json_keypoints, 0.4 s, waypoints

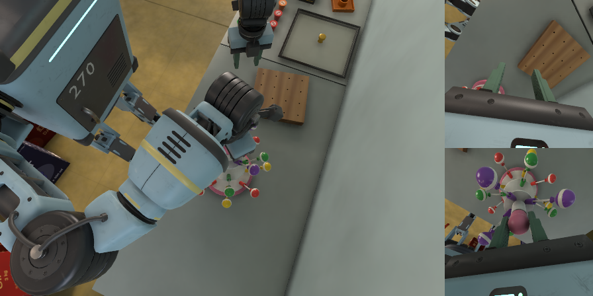R 476 -58 1074, 0 -1 -100, 76 -65 0, 35. L 417 231 1011, -1 0 -100, 85 53 -1, 50. Base. Camera 532 -232 1609, -13 29 -95, 93 37 -1
{"right": {"points": [476.6, -56.8, 1194.4, 455.2, -40.4, 1074.3, 496.8, -75.8, 1074.5]}, "left": {"points": [418.5, 231.7, 1130.7, 446.8, 250.2, 1010.4, 387.3, 212.8, 1011.1]}, "base": [0.0, 0.0, 0.000]}

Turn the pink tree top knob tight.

{"right": {"points": [476.6, -56.6, 1194.4, 474.7, -33.4, 1074.1, 477.4, -82.8, 1074.7]}, "left": {"points": [418.7, 231.5, 1130.7, 447.0, 250.1, 1010.4, 387.5, 212.6, 1011.1]}}
